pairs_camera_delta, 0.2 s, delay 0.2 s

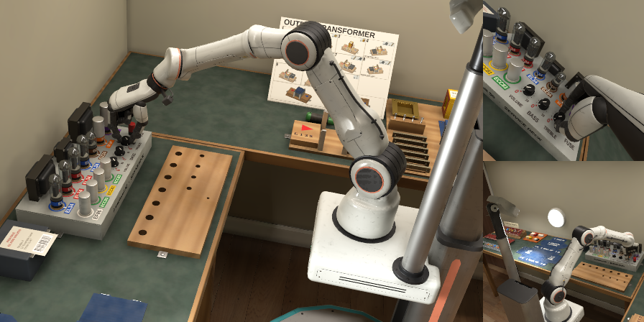R -349 -70 1893, -15 80 58, -99 -12 -10, 6, tips 22 46 176, 23 82 178, 9 64 89, -14 61 80, -31 60 72. Base. Camera 1152, 9 -81 -58

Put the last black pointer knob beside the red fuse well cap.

position x=+0 y=+17 z=+11 rotation rx=-0.1 ry=+0.2 rz=-0.5 grip=-6 thumb thumb_x=+3 thumb_y=+24 thumb_z=-7 index index_x=+4 index_y=-22 index_z=-9 middle middle_x=+0 middle_y=+0 middle_z=+0 ring ring_x=+0 ring_y=+0 ring_z=+0 little little_x=+1 little_y=+0 little_z=+0 | base forward=+0 left=+0 turn_left=+0.0
